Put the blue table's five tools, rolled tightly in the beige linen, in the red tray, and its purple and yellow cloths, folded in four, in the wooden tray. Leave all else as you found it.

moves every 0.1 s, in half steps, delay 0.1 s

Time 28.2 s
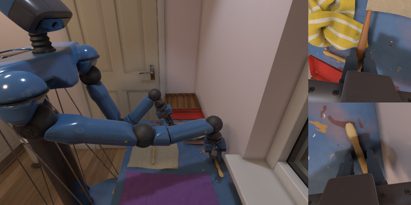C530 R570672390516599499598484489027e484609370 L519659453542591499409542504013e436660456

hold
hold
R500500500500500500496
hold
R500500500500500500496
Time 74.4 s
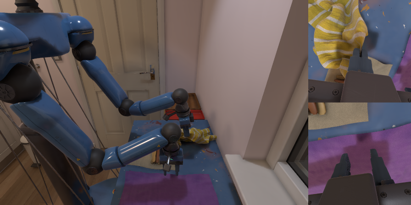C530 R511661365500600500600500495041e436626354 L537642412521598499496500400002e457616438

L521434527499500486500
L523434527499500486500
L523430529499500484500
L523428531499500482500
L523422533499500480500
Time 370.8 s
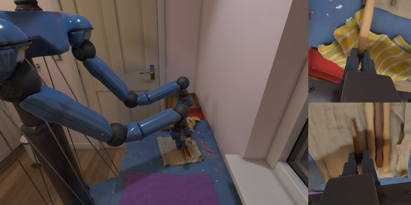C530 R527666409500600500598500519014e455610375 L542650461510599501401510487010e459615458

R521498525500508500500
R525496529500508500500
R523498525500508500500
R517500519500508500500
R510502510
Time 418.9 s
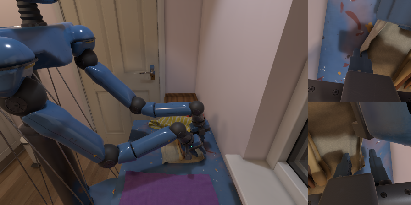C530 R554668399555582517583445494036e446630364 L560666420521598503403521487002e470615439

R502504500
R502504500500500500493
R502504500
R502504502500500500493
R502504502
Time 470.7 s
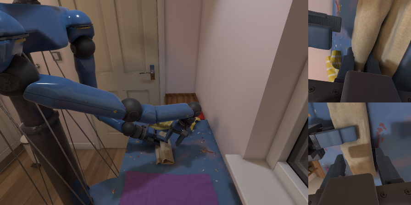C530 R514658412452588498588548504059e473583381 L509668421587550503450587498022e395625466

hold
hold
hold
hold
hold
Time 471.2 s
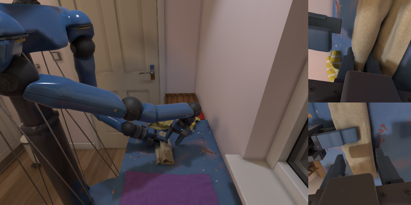C530 R514658411452588498588548504059e473584381 L509668421587550503450587498022e395625466

L498498500
hold
hold
hold
R496500502500500500511
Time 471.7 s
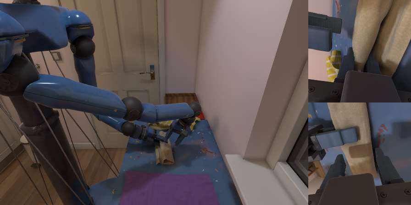C530 R514658411452588498588548504059e473584381 L509668421587550503450587498022e395625466

R490500504500500500521
R488502505
R490504502
R488510501
R486514501
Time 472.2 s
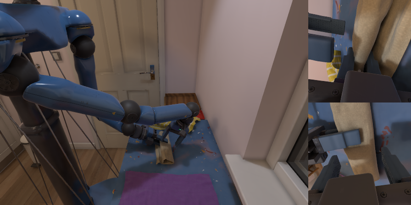C530 R511660412452588498588548504080e470588380 L509668421587550503450587498022e395625466

R486520501
R486524501500500498500
R488522501
R490520498500500498497
R494516500
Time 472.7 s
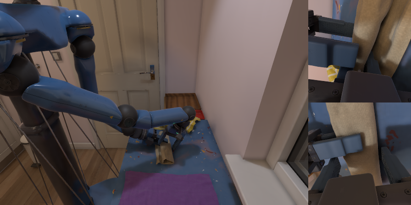C530 R508666412453588498588547504080e466593380 L509668421587550503450587498022e395625466

R496512500
R498506500500500500497
R498504500
R498502500500500500497
R498500500
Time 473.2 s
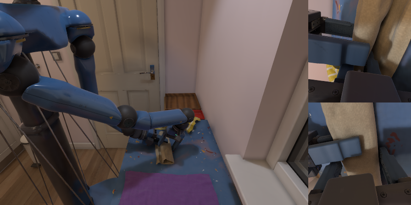C530 R507668412453588498588547504071e466593380 L509668421587550503450587498022e395625466

R496500500500500500497
L500500500500500500503
R498498500500500500497
R498498500 L500498500500500500506
R498498498500500500497 L500496500
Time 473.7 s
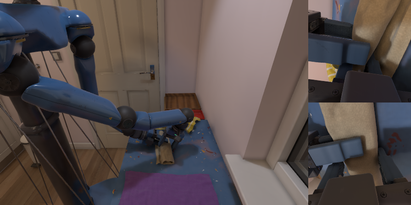C530 R507668412453588498588547504065e465594380 L509668421587550503450587498028e395625466

R498496500
R498496500500502500497 L500498500
hold
R498498500500500500497
hold
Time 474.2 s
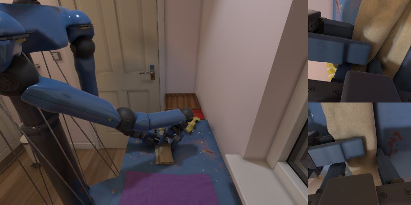C530 R506667412453588498588547503056e464595379 L509668421587550503450587498028e395625466

R500500500500500500497
hold
R500498500500500500497 L500498500
hold
hold
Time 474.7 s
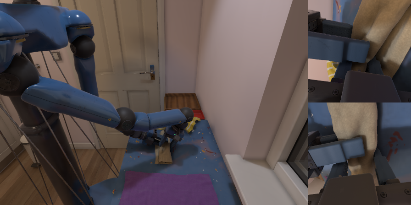C530 R506667412453588498588547503051e464595379 L509667421587550503450587498028e395625466

R500500498500500500497
hold
R500500500
hold
hold
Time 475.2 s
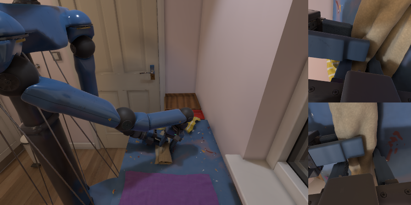C530 R506667412453588498588547503048e465595379 L509667421587550503450587498028e395625466

hold
L500496506500500500503
L501494514
L501496518
L499500522
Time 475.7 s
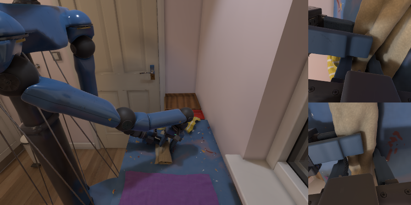C530 R506667412453588498588547503048e465595379 L509667423587550503450587498031e393625466

L499500524
L499498526
L499500526
L499500528
L499500530
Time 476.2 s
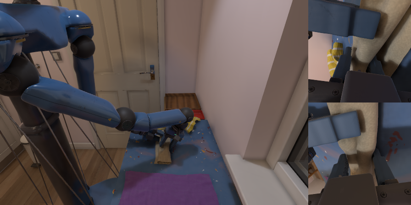C530 R506667412453588498588547503048e465595379 L509667431586550503450587498031e389624466

L497498530
L497498528
L497500526
L495500528
L493498530
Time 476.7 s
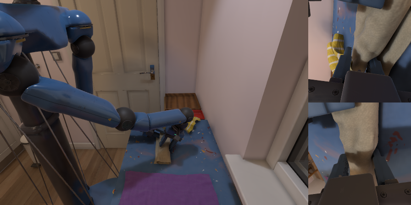C530 R506667412453588498588547503048e464595379 L508667439587550503450587498031e384623465

L489498528
L483498523500500500497
L473496515500500504500
L462492508500500508500
L456488504500500508500
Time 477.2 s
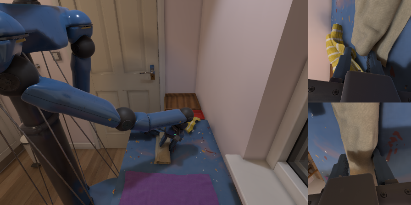C530 R506667412453588498588547503048e465595379 L502666444585553503447585498028e377621466

L454484504500500510497
L462478500499500516500
L472474491499500524497
L479468483499500528500
L483464479499500526497
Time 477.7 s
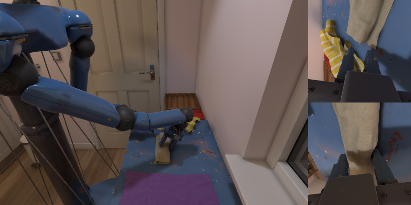C530 R506667412453588498588547503048e465595379 L492659443574567503433574498022e374619469

L489476484
L496492494500500504497
hold
L502500500500500500497
L502500500
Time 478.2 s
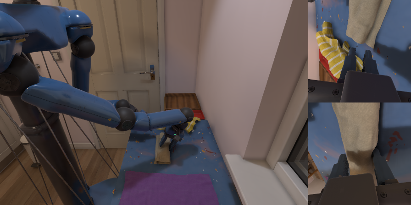C530 R506667412453588498588547503048e465595379 L491656441569572503428570497013e376620469

R500496500500502496510 L500500500500500500496
R500488502499504488500
R498484504501508484518 L500498500500500500497
R496488502501510482500
R498496502499508478524 L498498500500500500497
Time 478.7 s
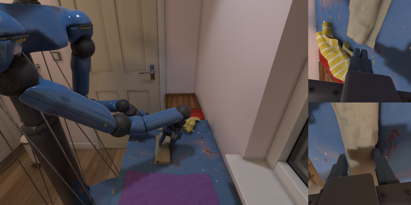C530 R506664413466594501594534497072e457603376 L491656441569572502428569497000e376620469

R500502502499502472500 L500500500
R500508500499500466508
R500512500498500464500
R500512500499500470500
R498516500499500482500
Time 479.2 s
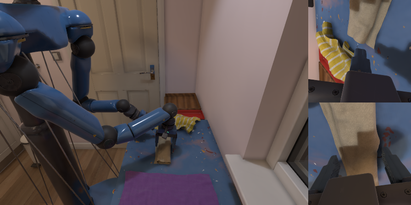C530 R506666413493600500600507497082e442614372 L491656441569572502428569497000e376620469

R500520500500500490500
R502522500500500492500 L500500500
R500520500500500494500 L498502496500500498500
R500514500 L495504488500502496500
R500508500 L493510478500504494500
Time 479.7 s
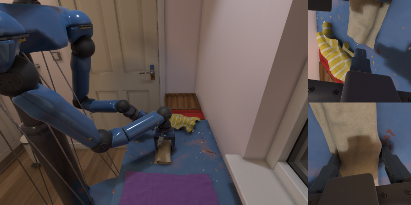C530 R506672413500600500600500497082e439616371 L490657439570571502429570498000e376620470

R500506500 L491516468500506492500
R500504500500500500496 L486520461500506492500
L486520455500504494500
R500500500500500500496 L488520456500504494500
L492518460500504494500
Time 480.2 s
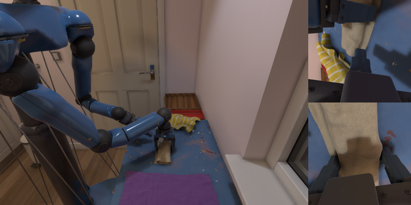C530 R506673413500600500600500497079e439616371 L487663428576566499435576501000e379620477

L496516464500504494500
R498498500500500500496 L499512468500502494500
L503510474
R500500500500500500496 L507510476500500496500
R502500500 L509508476500500496500
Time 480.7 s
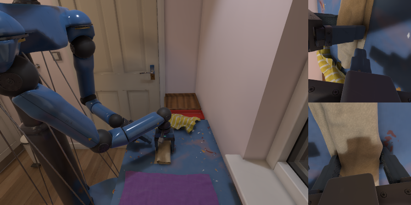C530 R506673413500600500600500497074e439616371 L488666419579562498438579502000e386621478

R504500500500500500496 L511506477500502496500
R504500500500500500496 L515506479500500496500
R504498500500500500496 L517504479500500496500
R504498500500500500496 L513502485500500496500
R504500500500500500496
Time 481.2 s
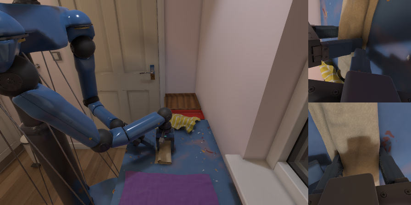C530 R507673413500600500600500497066e439616371 L491667415581559498441581502000e390623475

R504500500500500500496
R502500500500500500496 L500500500
R500500500500500498496
R500500500500500498496
R500500500500500500496
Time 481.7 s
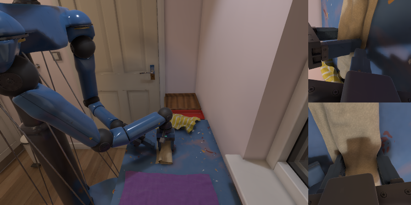C530 R508673413500600500600500497055e440615371 L492667414581559498441581502000e391623474

R500498500500500500492 L502500504
L511502516
L519502525500500498500
L521504527500500496500
L517506521500500496500
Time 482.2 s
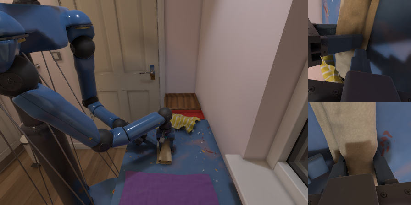C530 R508673413500600500600500497048e440615371 L495668419582558497442582502000e388623473

L515504515500500496500
R500500500502500500503 L510504510
L506508506
R500500500500500500500 L506508502
R500500500500500500497 L504508500
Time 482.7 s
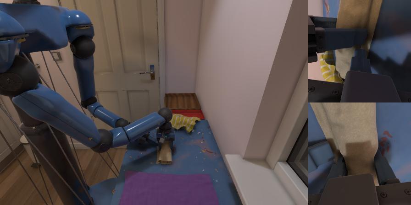C530 R508673413500600500600500497051e439616371 L498670422583556497444583502000e388623472

R500500500500500500494 L502508500
R504500500 L500506500
R510498500500500500497
R510498500
R508500500500500500497
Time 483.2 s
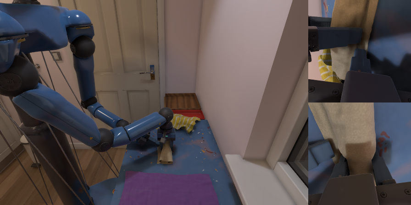C530 R509673413500600500600500497043e441615372 L498671422583556497444583502000e388623471

R506500500
hold
hold
hold
hold
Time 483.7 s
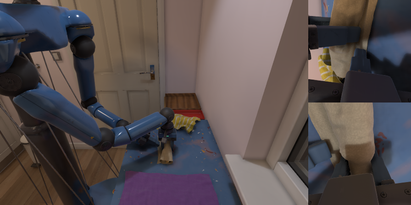C530 R510673413500600500600500496041e441614372 L498671422583556497444583502000e388623471

hold
hold
L500494498
L500488494
L499492484
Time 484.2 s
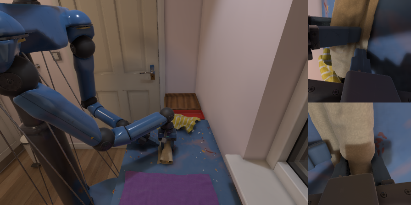C530 R510673413500600500600500496041e441615372 L498670420583556497444583502000e388623472

L501498474
L503498470
L503498472
L501502482
L500504492
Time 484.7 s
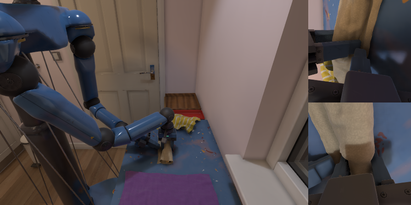C530 R510673413500600500600500496041e441614372 L499670414583556498444583502000e393624470

L500506496
R502500500 L500506498
L500504500
hold
R504498500
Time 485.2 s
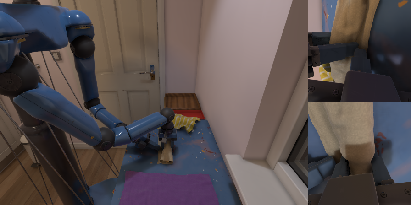C530 R510673413500600500600500496041e442614372 L499671414583556497444583502000e393624470

R506498500
R506498500
R508500500
R510500500
R510500500
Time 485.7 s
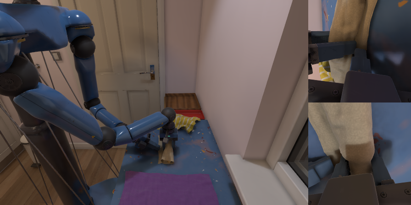C530 R512673413500600500600500497041e443613373 L499671414583556497444583502000e393624470

R512500499
R514498499 L500500500
R514498499
R514500499
R514500499
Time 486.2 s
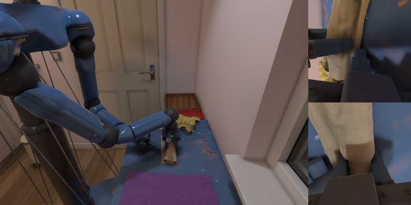C530 R516673413500600500600500496041e446611373 L499671414583556497444583502000e393624470

R512500499
R508500500
hold
hold
hold
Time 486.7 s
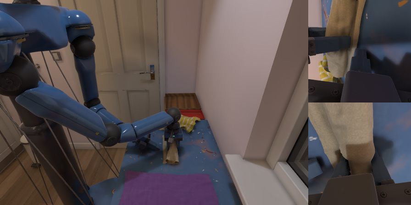C530 R518673413500600500600500496041e448610374 L499671414583556497444583502000e393624470

L502492500
L504486500
L506488500
L510492500
L516496499
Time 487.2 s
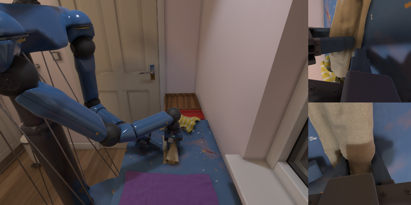C530 R518673413500600500600500496041e448610374 L500669414583556497444583502000e393625469

L524498499
L526498499
L522500499
L512502499
R500498500 L504502500
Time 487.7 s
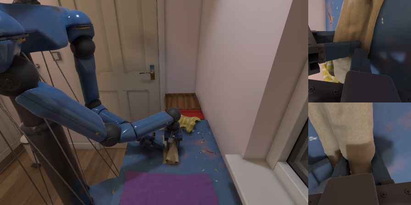C530 R518673413500600500600500496041e448610374 L506669414583556497444583502000e396625465

L502506500
L502508500
L500510500
L500512500
L500508500
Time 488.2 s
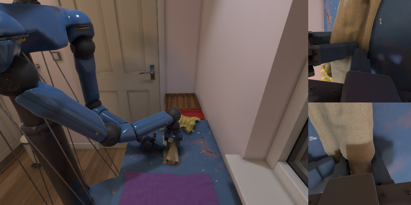C530 R518673413500600500600500496041e448610374 L507671413583556497444583502000e397626465

R502500500
R504500500
R506500500
R508500500
R508500500
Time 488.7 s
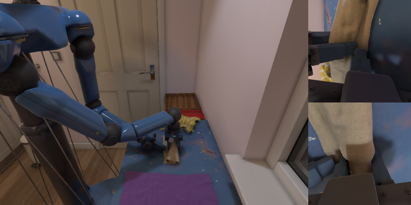C530 R519673413500600500600500497041e449609374 L506671413583556497444583502000e397626465

R510498500
R512498499
R510500500
R510500500
R514498499
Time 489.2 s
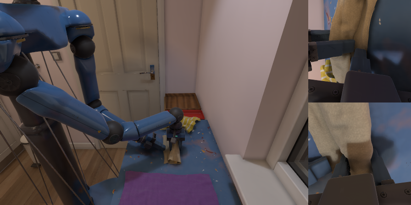C530 R522673413500600500600500497041e451608375 L506671413583556497444583502000e397626465

R514498499
hold
R502500500
hold
hold
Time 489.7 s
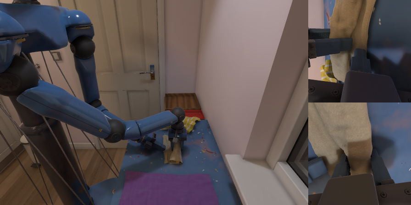C530 R523672412500600500600500496041e453606375 L506671413583556497444583502000e397626465

R506500500
R510500500
R510500500
R508500500
R506500500
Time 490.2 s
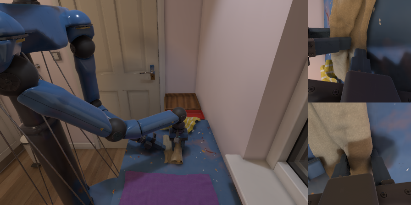C530 R525672412500600500600500496041e455605376 L507671413583556497444583502000e397626465

R504500500500500498497
R502502500500500496500
R500504500500500492500
R498504500500500492500
R496504500500500494497
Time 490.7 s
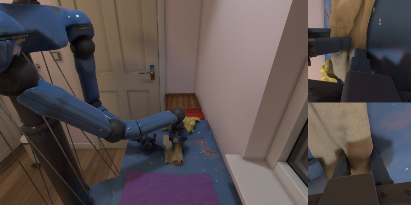C530 R525672413504600500600496496039e452607375 L507671413583556497444583502000e397626465

hold
R496504500
R494504498500500498500
R494504498500500496500
hold
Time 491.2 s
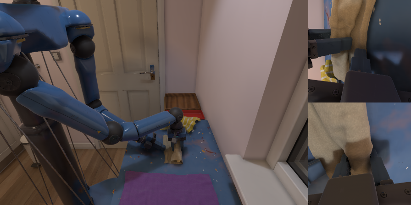C530 R524672413507600500600493496039e450609374 L507671413583556497444583502000e397626465

hold
hold
hold
hold
R498504500498500500493
hold
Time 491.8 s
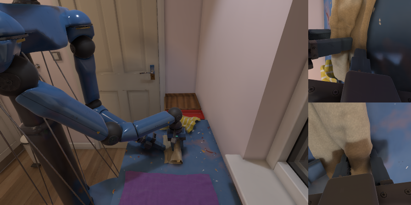C530 R524672413508600500600492496039e450609374 L507671413583556497444583502000e397626465

R498504498500500502500
R498504498500500502504
hold
R498504500500500500495
R498502500
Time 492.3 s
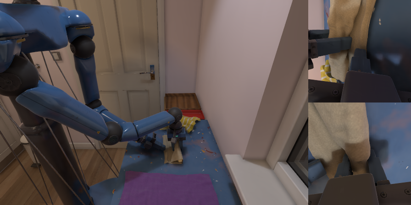C530 R524673413507600500600493496033e450609374 L507671413583556497444583502000e397626465

hold
hold
hold
hold
hold
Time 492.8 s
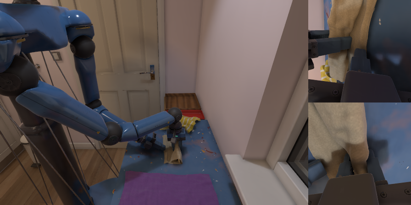C530 R524673413507600500600493496028e450609374 L507671413583556497444583502000e397626465

R500500500 L500500500500500500500
hold
hold
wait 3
R498502500500500500497 L496496504500500502500
L492490506
